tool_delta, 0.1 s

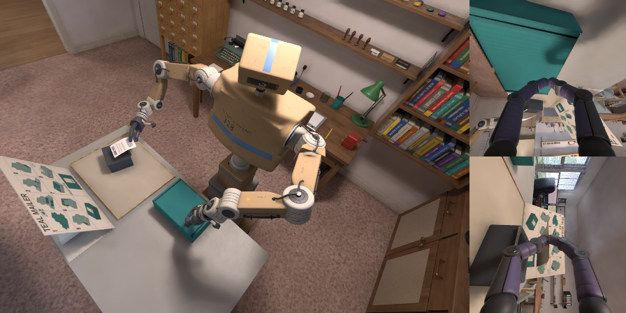R -387 889 706, -5 1 -100, -1 -100 -1, 0, tips 0 -4 143, 0 6 144. L -57 891 334, -45 87 21, -42 0 -91, 0, tips 0 8 145, 0 -5 146. Base. Camera 1932, 12 79 59, 99 -15 0

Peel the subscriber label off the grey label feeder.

R542510532505506506500t500518489i500468478 L500500500t500497499i500503499 B500500500
